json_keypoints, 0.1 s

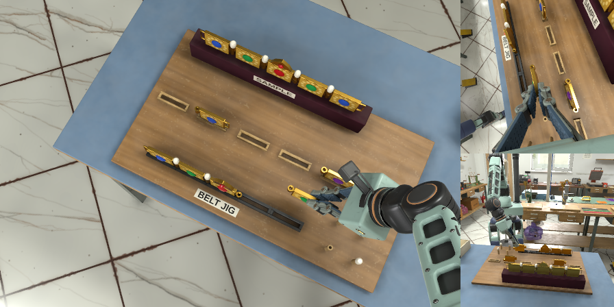R 579 37 114, 15 43 -89, 94 -34 0, 7. Base. Camera 408 189 1039, 25 3 -97, 12 -99 0
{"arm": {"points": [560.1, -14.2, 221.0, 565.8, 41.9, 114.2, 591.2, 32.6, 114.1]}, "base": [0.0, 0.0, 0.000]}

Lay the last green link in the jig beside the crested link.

{"arm": {"points": [555.5, 33.7, 223.4, 564.1, 88.9, 116.8, 582.9, 82.1, 116.6]}, "base": [0.0, 0.1, 0.000]}
